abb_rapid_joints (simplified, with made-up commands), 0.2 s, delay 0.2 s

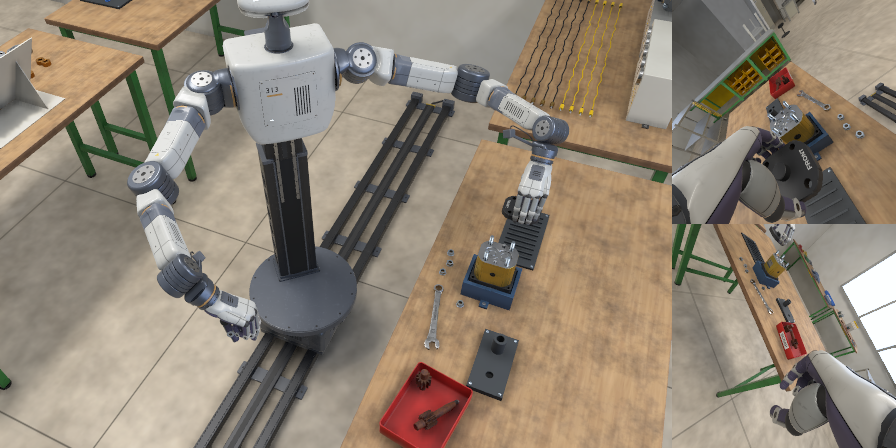R joints 80 34 -70 46 106 -69 -77, 734 -272 217, 24 -4 -97, 24 97 2, 14, tips 15 27 125, 15 68 126, 7 44 74, -10 41 66, -21 39 60. L joints 47 70 -35 68 102 -74 -54, 551 539 198, -1 0 -100, -76 65 0, 75, tips 15 -3 125, 21 -93 126, 4 -94 126, -12 -94 121, -27 -87 110. Torso joints 815. Base. Camera 1518 -255 1372, -66 18 -73, 29 96 -3
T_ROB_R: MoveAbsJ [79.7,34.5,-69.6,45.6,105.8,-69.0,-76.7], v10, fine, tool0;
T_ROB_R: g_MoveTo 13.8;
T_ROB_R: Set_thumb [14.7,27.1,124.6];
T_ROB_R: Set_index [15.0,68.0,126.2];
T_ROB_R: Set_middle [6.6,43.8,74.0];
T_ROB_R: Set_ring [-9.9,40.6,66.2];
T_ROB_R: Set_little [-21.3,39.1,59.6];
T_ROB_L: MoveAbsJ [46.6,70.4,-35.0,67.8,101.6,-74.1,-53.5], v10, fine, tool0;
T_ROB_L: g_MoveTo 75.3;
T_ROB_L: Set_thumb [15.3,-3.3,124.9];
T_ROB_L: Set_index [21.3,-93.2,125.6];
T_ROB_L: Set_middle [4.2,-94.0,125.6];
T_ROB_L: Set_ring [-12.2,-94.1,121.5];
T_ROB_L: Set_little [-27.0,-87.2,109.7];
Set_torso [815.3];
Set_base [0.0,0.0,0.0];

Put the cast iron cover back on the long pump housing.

T_ROB_R: MoveAbsJ [79.5,34.9,-69.5,46.2,105.8,-68.8,-76.6], v20, fine, tool0;
T_ROB_R: g_MoveTo 13.3;
T_ROB_R: Set_thumb [14.6,27.4,124.6];
T_ROB_R: Set_index [14.6,67.9,125.9];
T_ROB_R: Set_middle [6.5,43.8,73.2];
T_ROB_R: Set_ring [-9.9,40.6,65.4];
T_ROB_R: Set_little [-21.0,39.1,59.6];
T_ROB_L: MoveAbsJ [57.2,60.0,-40.1,67.9,92.1,-74.7,-43.3], v300, fine, tool0;
T_ROB_L: g_MoveTo 60.2;
T_ROB_L: Set_thumb [16.9,-55.4,112.9];
T_ROB_L: Set_index [19.8,-63.0,123.6];
T_ROB_L: Set_middle [4.7,-78.8,124.5];
T_ROB_L: Set_ring [-11.7,-86.9,121.7];
T_ROB_L: Set_little [-27.5,-91.1,109.0];
Set_torso [816.2];
